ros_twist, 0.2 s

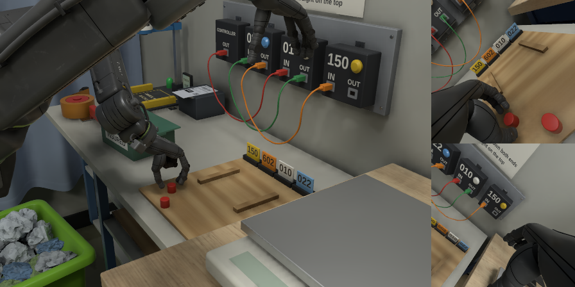R 543 -169 345, 0 0 -100, 100 0 0, 81, tips 13 -10 103, 18 89 104, 3 90 105, -11 90 102, -24 88 86. L 439 49 35, 0 0 -100, -100 2 0, 29, tips 12 -18 104, 20 -60 105, 6 -60 105, -8 -34 55, -18 -33 50. Base. Camera 75 -754 512, 47 79 -40, 86 -52 -1

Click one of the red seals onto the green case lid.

right_twist: {linear: {x: 0.000, y: 0.000, z: 0.000}, angular: {x: 0.00, y: 0.00, z: 0.00}}
right_gripper: {position: 0.081}
right_thumb: {thumb_x: 0.000, thumb_y: 0.000, thumb_z: 0.000}
right_index: {index_x: 0.000, index_y: 0.000, index_z: 0.000}
right_middle: {middle_x: 0.000, middle_y: 0.000, middle_z: 0.000}
right_ring: {ring_x: 0.000, ring_y: 0.000, ring_z: 0.000}
right_little: {little_x: 0.000, little_y: 0.000, little_z: 0.000}
left_twist: {linear: {x: -0.002, y: -0.001, z: -0.014}, angular: {x: 0.00, y: 0.00, z: 0.00}}
left_gripper: {position: 0.010}
left_thumb: {thumb_x: 0.000, thumb_y: -0.047, thumb_z: 0.000}
left_index: {index_x: 0.000, index_y: 0.047, index_z: 0.000}
left_middle: {middle_x: 0.000, middle_y: 0.047, middle_z: 0.000}
left_ring: {ring_x: 0.000, ring_y: 0.000, ring_z: 0.000}
left_little: {little_x: 0.000, little_y: 0.000, little_z: 0.000}
cmd_vel: {linear: {x: 0.000, y: 0.000}, angular: {z: 0.00}}
